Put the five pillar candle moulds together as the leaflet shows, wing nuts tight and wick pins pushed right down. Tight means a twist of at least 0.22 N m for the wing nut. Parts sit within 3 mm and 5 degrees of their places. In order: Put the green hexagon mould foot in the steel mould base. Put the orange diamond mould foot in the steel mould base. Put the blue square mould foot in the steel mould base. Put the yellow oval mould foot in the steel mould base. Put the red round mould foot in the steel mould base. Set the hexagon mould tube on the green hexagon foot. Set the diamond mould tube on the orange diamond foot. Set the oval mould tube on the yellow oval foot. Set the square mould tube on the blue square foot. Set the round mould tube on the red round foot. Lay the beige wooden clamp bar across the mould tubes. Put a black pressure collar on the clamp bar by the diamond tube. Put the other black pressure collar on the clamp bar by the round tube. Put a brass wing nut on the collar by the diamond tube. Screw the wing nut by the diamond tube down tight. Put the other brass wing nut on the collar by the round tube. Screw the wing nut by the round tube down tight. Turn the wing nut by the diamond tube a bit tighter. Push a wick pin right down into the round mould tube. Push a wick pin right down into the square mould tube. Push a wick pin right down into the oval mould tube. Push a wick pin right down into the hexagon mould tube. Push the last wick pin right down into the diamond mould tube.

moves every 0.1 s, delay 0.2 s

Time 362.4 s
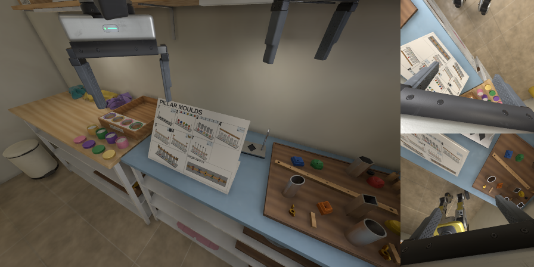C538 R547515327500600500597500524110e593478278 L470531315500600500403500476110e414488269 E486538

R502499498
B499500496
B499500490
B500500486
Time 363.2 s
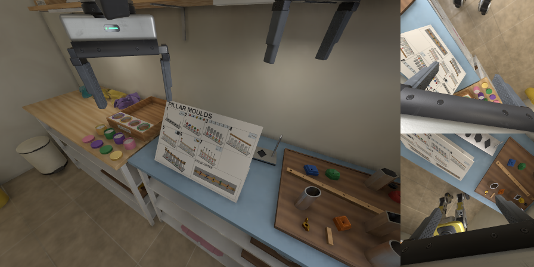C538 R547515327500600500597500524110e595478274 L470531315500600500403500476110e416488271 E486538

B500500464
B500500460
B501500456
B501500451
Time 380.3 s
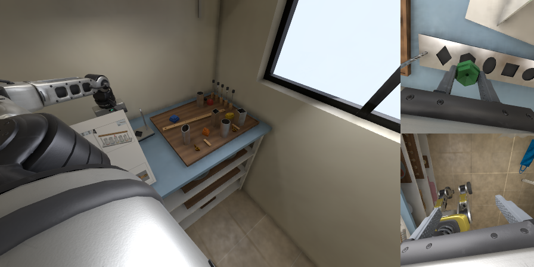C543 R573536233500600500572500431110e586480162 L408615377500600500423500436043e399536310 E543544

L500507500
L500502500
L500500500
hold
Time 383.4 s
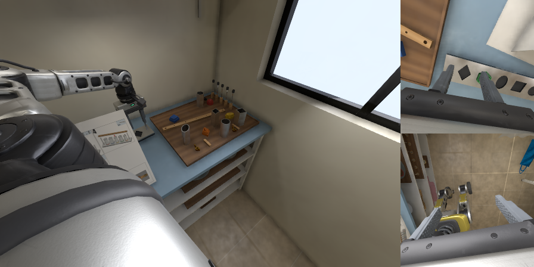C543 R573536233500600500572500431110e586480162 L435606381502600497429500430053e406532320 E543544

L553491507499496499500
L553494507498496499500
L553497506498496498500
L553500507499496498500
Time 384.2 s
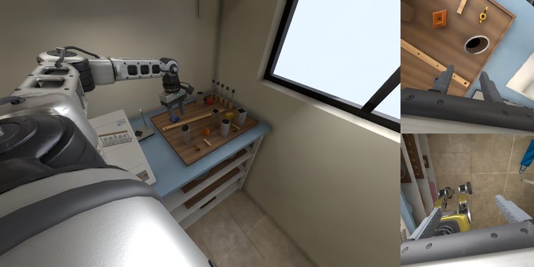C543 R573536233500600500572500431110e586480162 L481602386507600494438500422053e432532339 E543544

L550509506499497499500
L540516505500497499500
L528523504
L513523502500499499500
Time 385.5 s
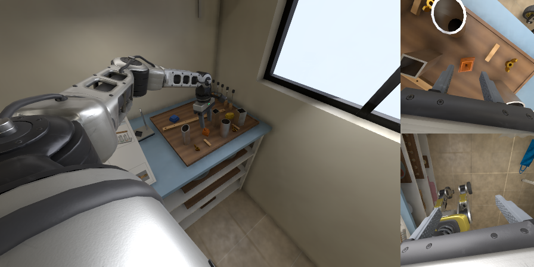C543 R573536233500600500572500431110e586480162 L509616389510599492443500418053e456539345 E543544

L500528500
L500522500
L500515500
L500507500
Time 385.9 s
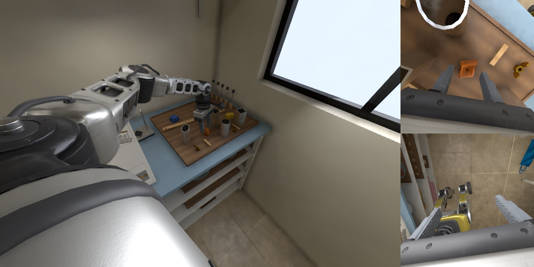C543 R573536233500600500572500431110e586480162 L509627390510599493444500417053e460545344 E543544

hold
hold
L500500500500500501470
hold
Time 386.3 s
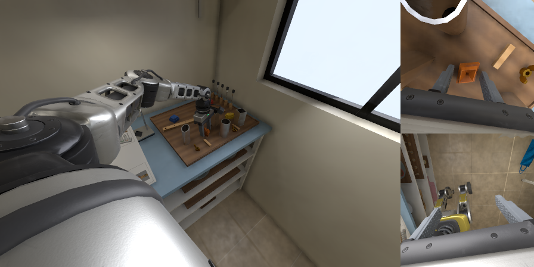C543 R573536233500600500572500431110e586480162 L509630390510599493444500417053e460546344 E543544

hold
hold
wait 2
L497489501
L491479504
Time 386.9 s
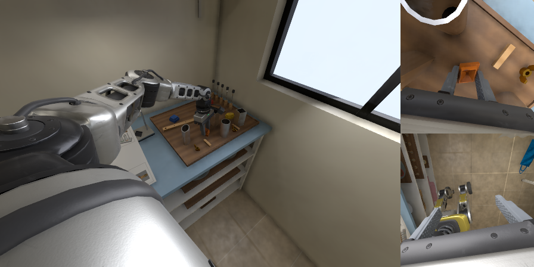C543 R573536233500600500572500431110e586480162 L509630390509599493444500417034e461546344 E543544

L478473508500498499500
L466471512500497499500
L459469515500497500500
L458469515499497500500
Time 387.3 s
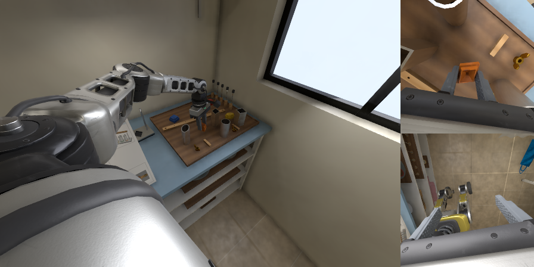C543 R573536233500600500572500431110e586480162 L500619393510599494446501416034e451540344 E543544

L458469515499496500500
L457469515500495500500
L455470512500495501500
L454471508500496501500
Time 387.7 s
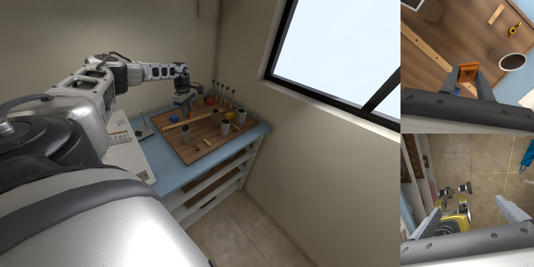C543 R573536233500600500572500431110e586480162 L482605400511599494451501413034e441535342 E543544

L453474504500496500500
L451476500500495500500
L450480494500495500500
L450483489500495500500
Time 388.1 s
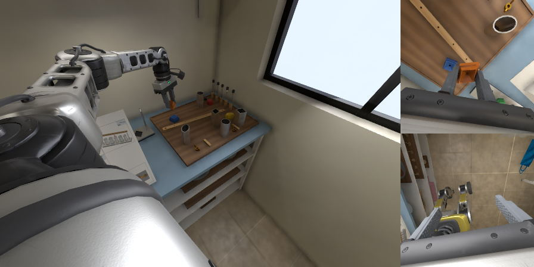C543 R573536233500600500572500431110e586480162 L461593402511599495457500410034e429531338 E543544

L449486484499495500500
L450489481499495500500
L451496480500496500500
L453503480500496500500
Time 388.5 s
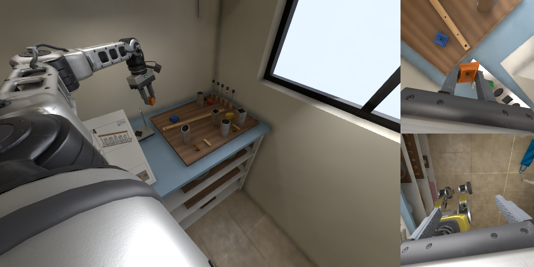C543 R573536233500600500572500431110e586480162 L439587396512599496464500407034e414531328 E543544

L461519484500496500500
L473534489500496500500e490505488
L485546494499496501500e499505497
L494551498500496501500
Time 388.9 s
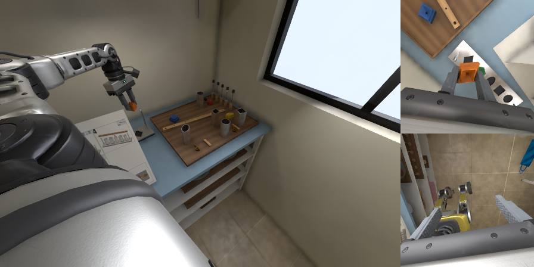C543 R573536233500600500572500431110e586480162 L422594389512599497470500405034e406532320 E543544

L499550500500497500500
L500545500500497500500
L500534500
L499522500
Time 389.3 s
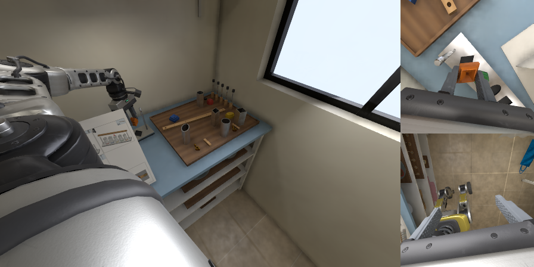C543 R573535233500600500572500431110e586480162 L420615389512599496475499403034e410533324 E543544

L500510500
hold
hold
hold
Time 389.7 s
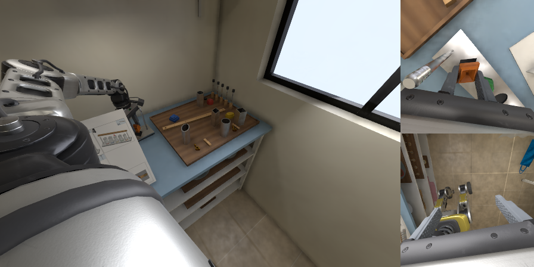C543 R573535233500600500572500431110e586480162 L420621389512599497475500403034e412534326 E543544

hold
L500500500
L500504500
L500512500
L500515500
L500513500
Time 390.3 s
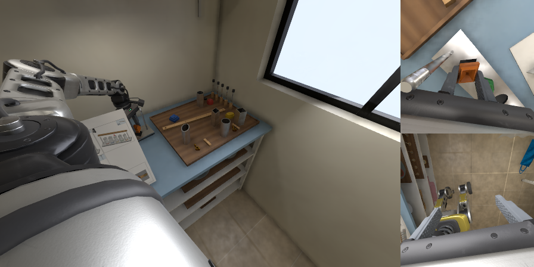C543 R573535233500600500572500431110e586480162 L420624389512599497475500403034e413535327 E543544

L500510500
L500508500
L500505500
L500502500
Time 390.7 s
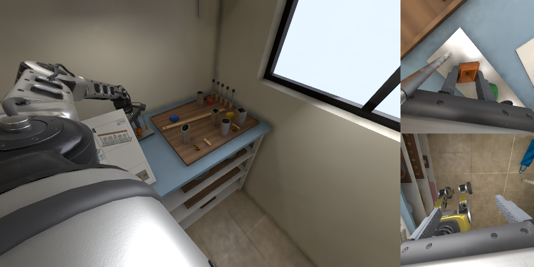C543 R573535233500600500572500431110e586480162 L420629389512599497475500403034e415536329 E543544

hold
hold
L500501500
L500502500
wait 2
L500500500
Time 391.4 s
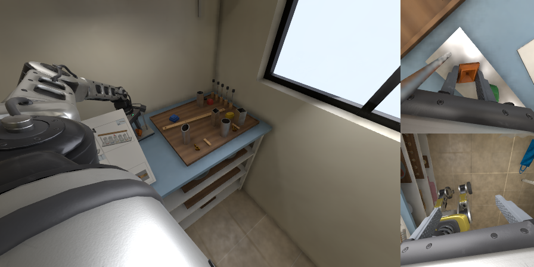C543 R573535233500600500572500431110e585480162 L420629389512599497475500403034e416537329 E543544

hold
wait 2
L500501500500500500510
hold
hold
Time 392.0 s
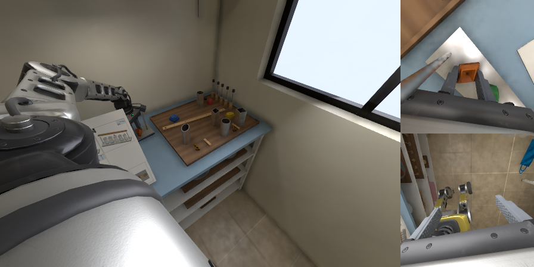C543 R573535233500600500572500431110e586480162 L420629389512599497475500403034e416537329 E543544

hold
L500500501
L500492501
L500481500500500500516
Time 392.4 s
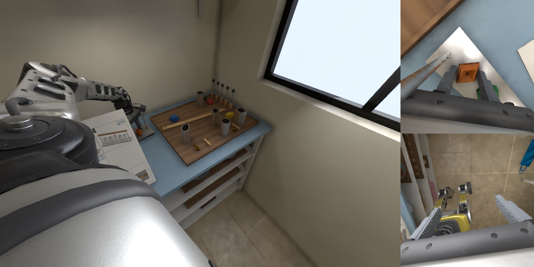C543 R573535233500600500572500431110e586480162 L420629389512599497475500403044e416537329 E543544

L500467500500501500500
L500456500500502500500
L500450500500503500500
L500448499500504500500
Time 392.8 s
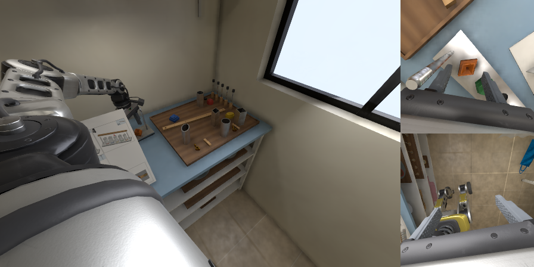C543 R573535233500600500572500431110e586480162 L420616389512599497473500404060e410533324 E543544

L500451499500504500500
L500457500500504500500
L501467500499503499500
L501478500
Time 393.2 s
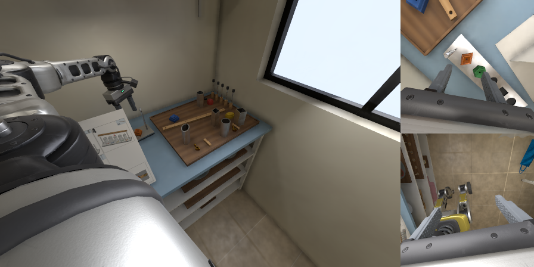C543 R573535233500600500572500431110e586480162 L420595389511599497468501405060e405531319 E543544

L500489500
hold
hold
L500500500
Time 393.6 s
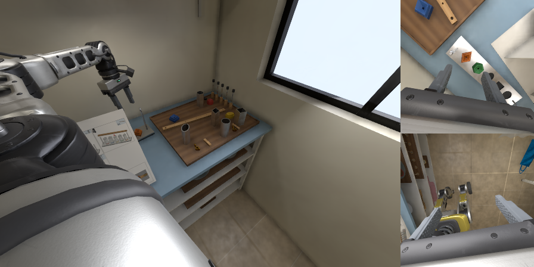C543 R573535233500600500572500431110e586480162 L420589389512599496467500406060e405531319 E543544

B505500492
B516500476
L503500501500501501500 B528499458
B536498447
R502501500 L503501502 B537498446
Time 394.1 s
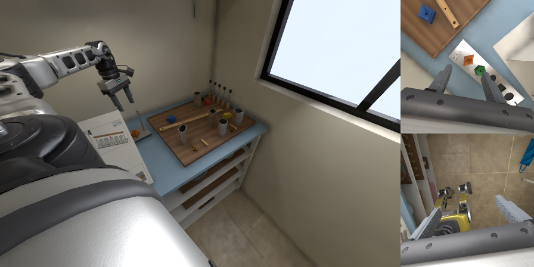C543 R573535233500600500572500431110e586480162 L420588389512599496467501406060e409531323 E543544

L500500500 B531499454
B520499469
B508500487
R498499499 L496499498
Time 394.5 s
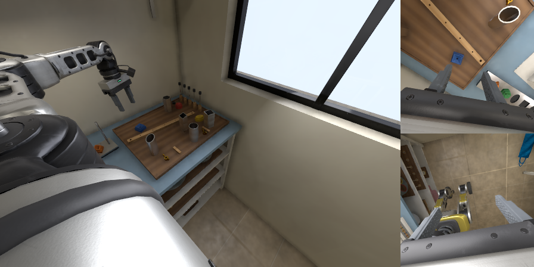C544 R573536233500600500572500431110e585480161 L421589389511599496466500406060e406531321 E543544

hold
hold
hold
hold
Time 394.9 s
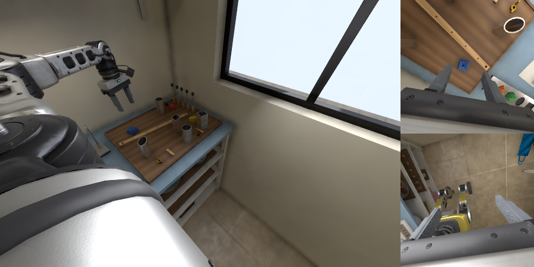C543 R573535233500600500572500431110e586480162 L420589389511599496466500406060e405531319 E543544

hold
L494510502500501501500
L489522505501501502500
L486536507502503504500
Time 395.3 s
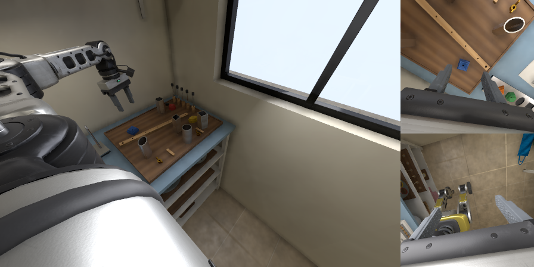C543 R573535233500600500572500431110e586480162 L420589389511599496466500406060e405531320 E543544

L484545508502505506500
L487546506502505506500
L492542504503504505500
L496532502502502503500
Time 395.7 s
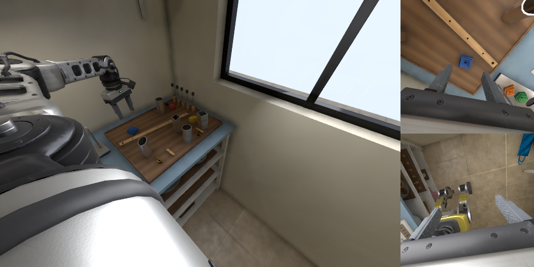C543 R573535233500600500572500431110e586480162 L414606392504600498461499408060e409532324 E543544

L498520500501501502500
L500509500
L500503500
hold
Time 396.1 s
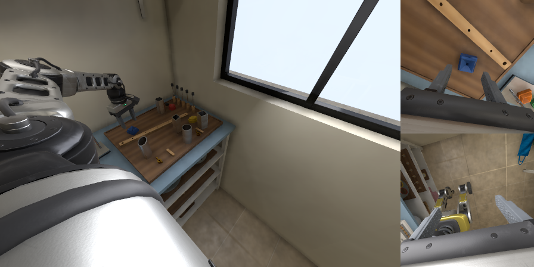C543 R573535233500600500572500431110e586480162 L412618392500600500458500409060e412534326 E543544

hold
L501508500
L501516500500500499500
L501520500
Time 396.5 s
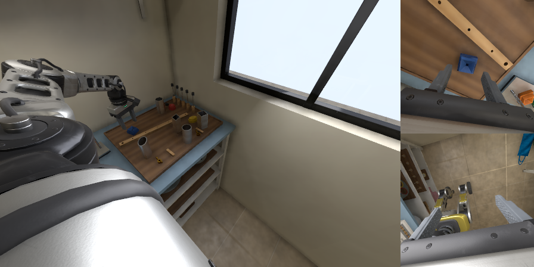C543 R573535233500600500572500431110e586480162 L412619393500600500458500409060e413534327 E543544

L500520500
L500516500
L500511500
L499506500
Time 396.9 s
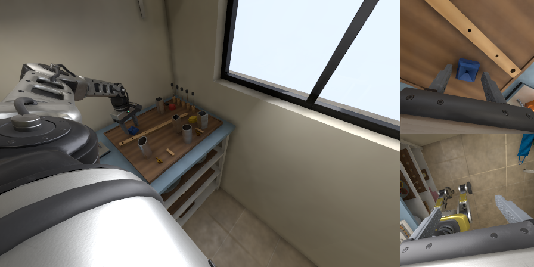C543 R573535233500600500572500431110e586480162 L412628393501600500458500409060e416538330 E543544

L500502500
hold
hold
hold
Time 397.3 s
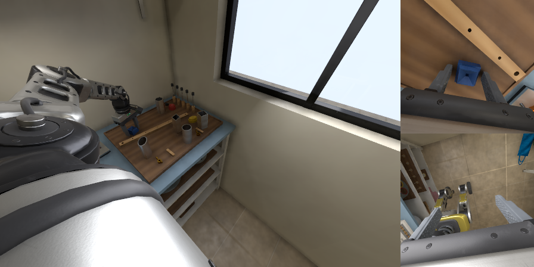C543 R573535233500600500572500431110e586480162 L412629393501600500458500409060e417538330 E543544

L500500500500500500470
hold
hold
hold
hold
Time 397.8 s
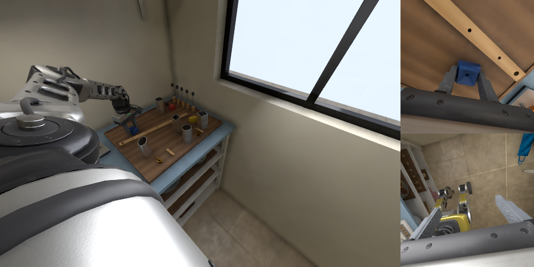C543 R573535233500600500572500431110e586480162 L412629393501600500458500409041e417538330 E543544

hold
L500488500
L500475500500502500500
L500461500500504500500
L501452500500506500500
L500447500500508500500
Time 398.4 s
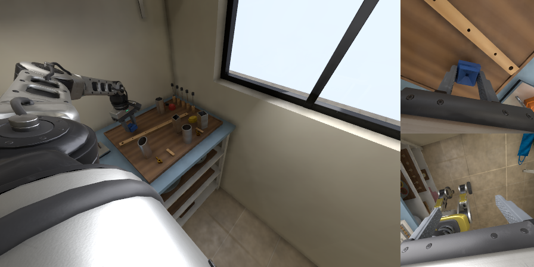C543 R573535233500600500572500431110e586480162 L412619393500600500455500410041e412534327 E543544

L500447500499509500500
L500451500499508500500
L500457500500506500500
L500468500500504500500
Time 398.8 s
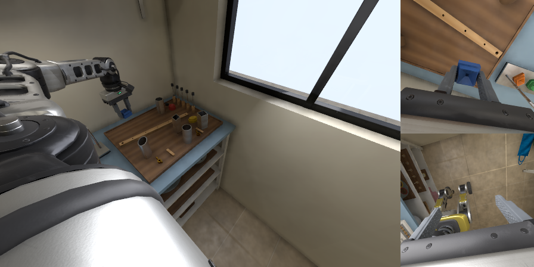C543 R573535233500600500572500431110e586480162 L412596393500600500445500416041e407531321 E543544

L500480500
L501491500499501500500
L501497500
hold
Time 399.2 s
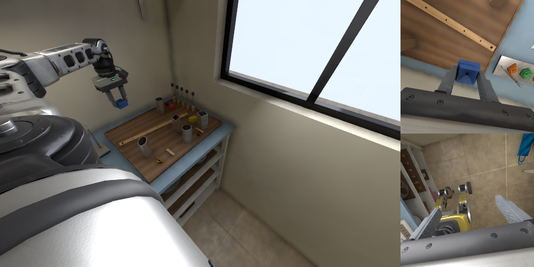C543 R573535233500600500572500431110e586480162 L412586392500600500442500419041e406530321 E543544

hold
B499500500
B493500502
B483500505
B471500508
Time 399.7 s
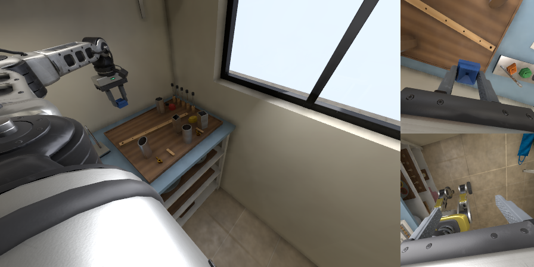C544 R573535233500600500572500431110e585480161 L412586392500600499442500419041e406530320 E543544

B460500510
B450499513
B443499515
B439499516
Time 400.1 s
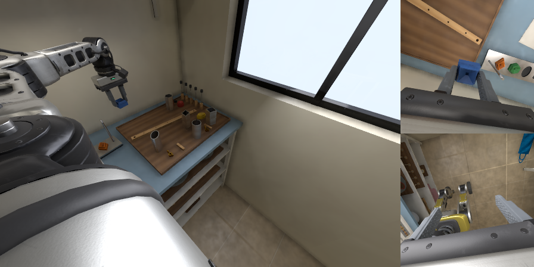C544 R573535233500600500572500431110e585480161 L412587392500600499442500419041e406530320 E543544

B437499517
B436499517
B439499516
B444499515
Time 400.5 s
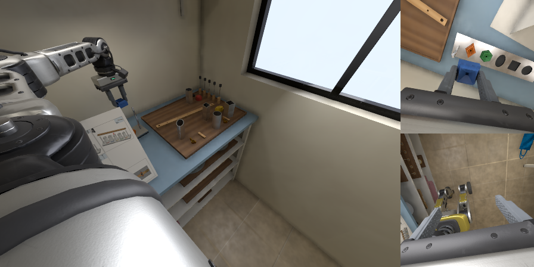C543 R573535233500600500572500431110e586480162 L412586392500600500442500419041e406530321 E543544

B451499514
B460500511
B470500508
B482500505
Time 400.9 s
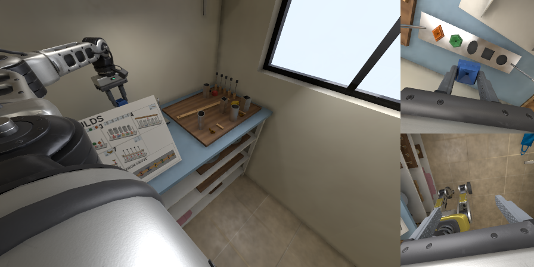C543 R573535233500600500572500431110e586480162 L412586393501600500442500419041e407530321 E543544

hold
hold
hold
hold
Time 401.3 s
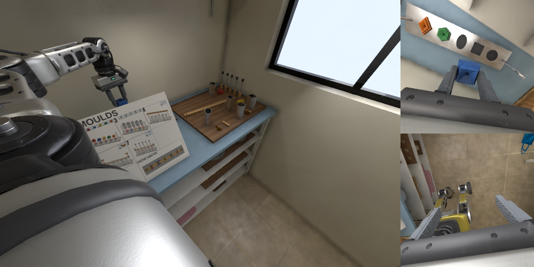C543 R573535233500600500572500431110e585480162 L412586393500600500442500419041e406530321 E543544

hold
hold
hold
L499509496
